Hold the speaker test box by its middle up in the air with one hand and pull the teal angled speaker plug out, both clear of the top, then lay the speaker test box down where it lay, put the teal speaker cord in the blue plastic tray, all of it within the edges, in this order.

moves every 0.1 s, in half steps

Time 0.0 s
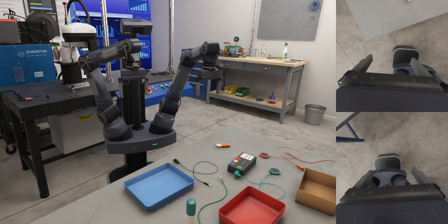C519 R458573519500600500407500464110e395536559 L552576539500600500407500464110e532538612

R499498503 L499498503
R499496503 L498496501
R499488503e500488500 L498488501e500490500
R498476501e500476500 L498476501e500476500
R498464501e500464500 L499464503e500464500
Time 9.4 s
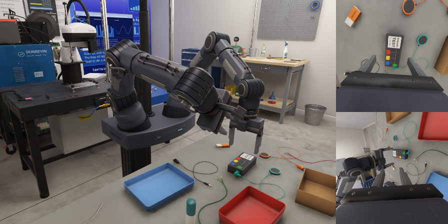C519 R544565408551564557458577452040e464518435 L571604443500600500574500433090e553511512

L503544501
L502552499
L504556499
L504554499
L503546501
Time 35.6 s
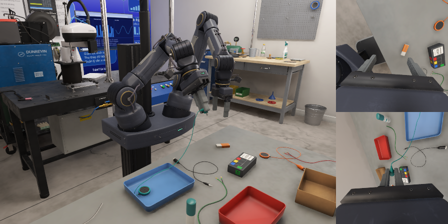C519 R530565432532582453453557568013e501514539 L561589502500600500531500405090e550487566

R423542439511500507500
R414528432508500504500
R414528432506500504500e497464408
R413532430508500506500e499470401
R417536433509500508500e497478398
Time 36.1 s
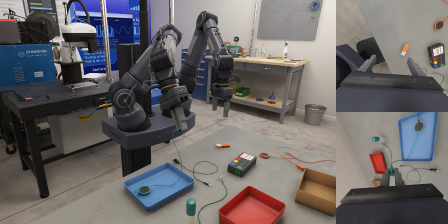C519 R509574414528587460451549572013e501504515 L561589502500600500531499405090e549487567

R419542434511500507500e496486392
R420552438513500508500
R432568449519500513500
R443584462522500516500
R462600481525502517500e530548408
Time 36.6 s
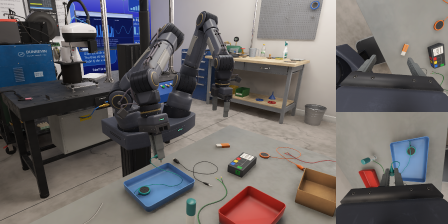C519 R492591400518595474446531578013e501504487 L561589502500600500531499405090e549487567

R479606494522500516500e536558425
R491606503517500513500e533558441
R496592506511500507500e523548456
R497568505505500503500
R499542503
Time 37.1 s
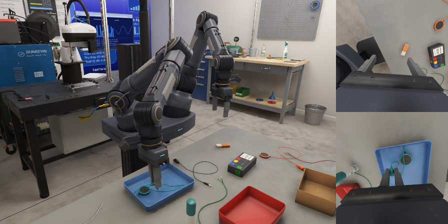C519 R490615400510598486444517581013e508517473 L561589502500600500531500405090e549487567

R499520503
hold
hold
hold
R500498500
R500500500
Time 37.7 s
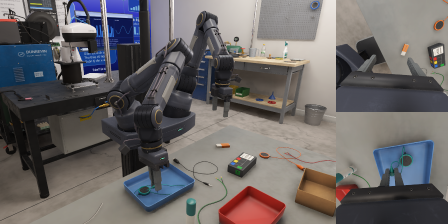C519 R490616400510598486444518581013e508518471 L561589502500600500531500405090e549487567

R498510501
R498514501500500500519
R498510501
hold
hold
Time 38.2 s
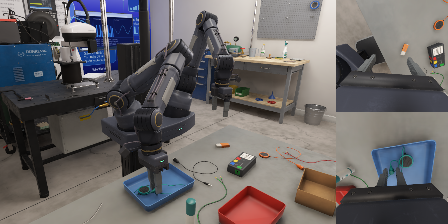C519 R490619400510598486444517581029e509519470 L561589502500600500531500405090e549487567

R499498503
hold
R499494503
R499480503
R497462503
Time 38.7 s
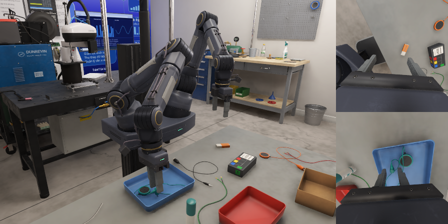C519 R490616401510598486444517581032e508518471 L561589502500600500531500405090e549487567

R496440506e494478527
R495424510e493472536
R492412520e488464546
R487410530e484460552
R484410539e481462557
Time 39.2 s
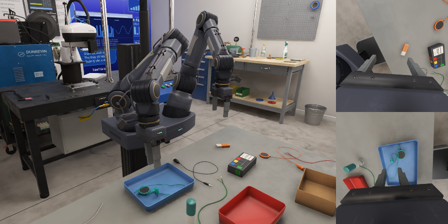C519 R488596405510598485444518581032e505510481 L561589502500600500531500405090e549487567

R482410542e480464559
R484414541e481470557
R486426534
R490444527
R493464517
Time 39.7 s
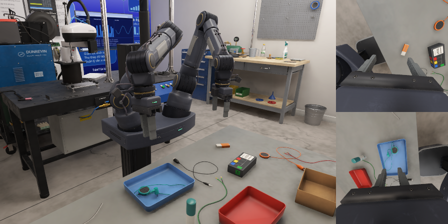C519 R485577414510598486444518581032e500502495 L561589502500600500531500405090e549487567

R494484508
hold
hold
hold
hold
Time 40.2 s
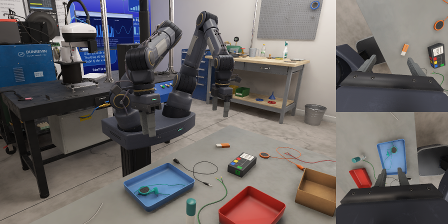C519 R485576414510598486444517581032e499501496 L561589502500600500531500405090e549487567

hold
hold
hold
hold
hold
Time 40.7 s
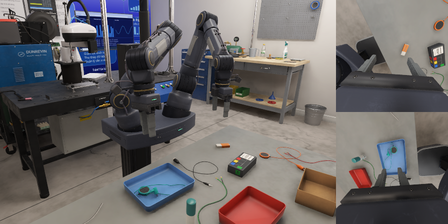C519 R485576414510598486444517581032e500501496 L561589502500600500531500405090e549487567

hold
hold
hold
hold
hold
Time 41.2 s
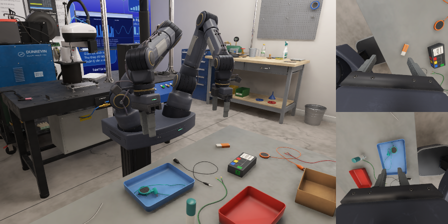C519 R485576414510598486444517581032e500501496 L561589502500600500531500405090e549487567

hold
hold
hold
hold
hold
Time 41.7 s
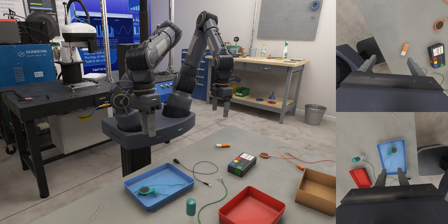C519 R485576414510598486444517581032e500501496 L561589502500600500531500405090e549487567

hold
hold
hold
hold
hold
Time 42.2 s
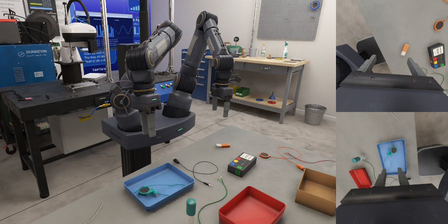C519 R485576414510598486444517581032e500501496 L561589502500600500531500405090e549487567

hold
hold
hold
hold
hold
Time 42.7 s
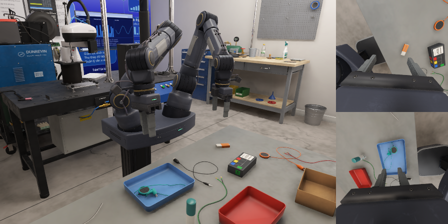C519 R485576414510598486444517581032e500501496 L561589502500600500531500405090e549487567

hold
hold
hold
hold
hold
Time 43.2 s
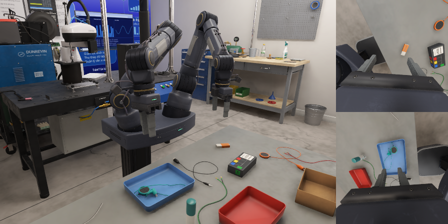C519 R485576414510598486444517581032e500501496 L561589502500600500531500405090e549487567

hold
hold
hold
hold
hold
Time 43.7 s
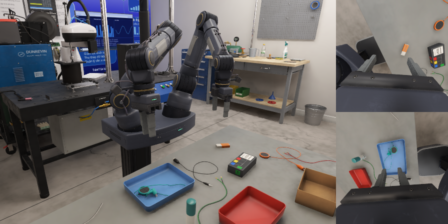C519 R485576414510598486444517581032e500501496 L561589502500600500531500405090e549487567

done
